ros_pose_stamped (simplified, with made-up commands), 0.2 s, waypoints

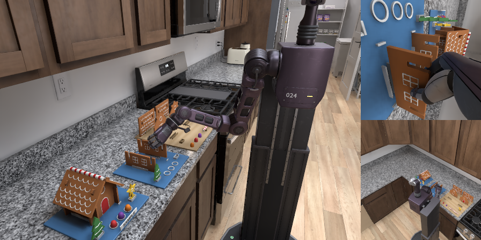R 150 -578 988, -9 -72 -68, 99 -2 -10, 3, tips 13 30 105, 18 45 106, 3 44 104, -11 41 102, -23 41 92. Base. Camera 1054 -219 1544, -88 -23 -41, -24 97 -1
pose: {position: {x: 0.1504, y: -0.5781, z: 0.9879}, orientation: {x: 0.642, y: 0.656, z: -0.315, w: 0.241}}
gripper: {position: 0.0026}
thumb: {thumb_x: 0.0129, thumb_y: 0.0295, thumb_z: 0.1045}
index: {index_x: 0.0175, index_y: 0.0452, index_z: 0.1059}
middle: {middle_x: 0.0031, middle_y: 0.0443, middle_z: 0.1041}
ring: {ring_x: -0.0111, ring_y: 0.0410, ring_z: 0.1025}
little: {little_x: -0.0234, little_y: 0.0413, little_z: 0.0918}
base: {forward: 0.0000, left: 0.0000, turn_left: 0.000}

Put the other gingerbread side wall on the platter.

pose: {position: {x: 0.1490, y: -0.5805, z: 0.9799}, orientation: {x: 0.642, y: 0.656, z: -0.315, w: 0.241}}
gripper: {position: 0.0000}
thumb: {thumb_x: 0.0109, thumb_y: 0.0415, thumb_z: 0.1006}
index: {index_x: 0.0169, index_y: 0.0357, index_z: 0.1022}
middle: {middle_x: 0.0032, middle_y: 0.0432, middle_z: 0.1036}
ring: {ring_x: -0.0099, ring_y: 0.0382, ring_z: 0.1010}
base: {forward: 0.0004, left: -0.0002, turn_left: 0.000}
